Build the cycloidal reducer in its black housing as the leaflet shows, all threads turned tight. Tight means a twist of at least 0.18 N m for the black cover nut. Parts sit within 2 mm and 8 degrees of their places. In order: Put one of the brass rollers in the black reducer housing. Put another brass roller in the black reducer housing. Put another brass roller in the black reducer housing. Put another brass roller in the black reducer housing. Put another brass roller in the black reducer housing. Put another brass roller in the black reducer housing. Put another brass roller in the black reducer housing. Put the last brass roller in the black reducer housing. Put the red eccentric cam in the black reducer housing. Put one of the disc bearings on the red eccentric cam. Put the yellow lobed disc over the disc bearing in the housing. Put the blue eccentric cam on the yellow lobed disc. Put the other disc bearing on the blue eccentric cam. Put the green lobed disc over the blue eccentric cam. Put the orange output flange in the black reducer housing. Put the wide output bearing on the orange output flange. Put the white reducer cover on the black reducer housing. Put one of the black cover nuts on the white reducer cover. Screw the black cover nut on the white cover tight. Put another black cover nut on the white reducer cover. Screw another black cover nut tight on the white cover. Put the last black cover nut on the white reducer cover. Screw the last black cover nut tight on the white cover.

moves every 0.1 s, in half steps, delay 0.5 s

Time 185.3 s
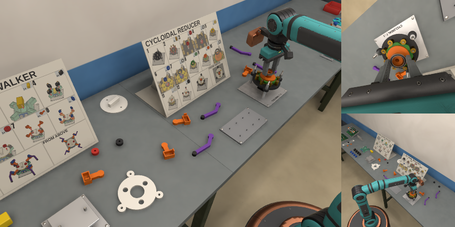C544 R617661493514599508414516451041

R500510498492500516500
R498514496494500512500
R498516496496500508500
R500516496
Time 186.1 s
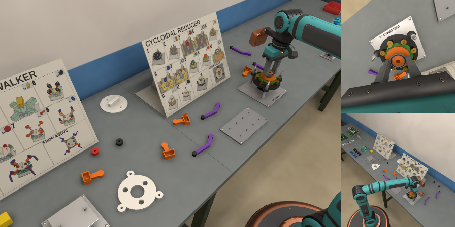C544 R617664493500600500413501451041

R500500498500500500510
R500500498500500500508
hold
hold
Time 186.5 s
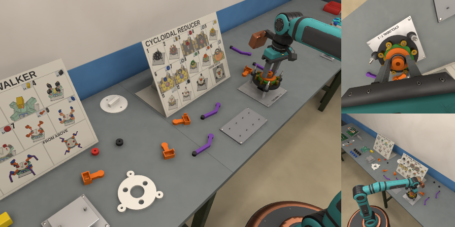C544 R617666493500600500413500451041

hold
hold
R500480498
R500460498
R496438494
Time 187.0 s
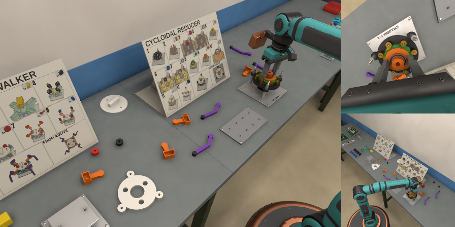C544 R617666493500600500413500451049

R488426486
R469428469
R447440453500502500500
R425460433
R407478418
R392494404
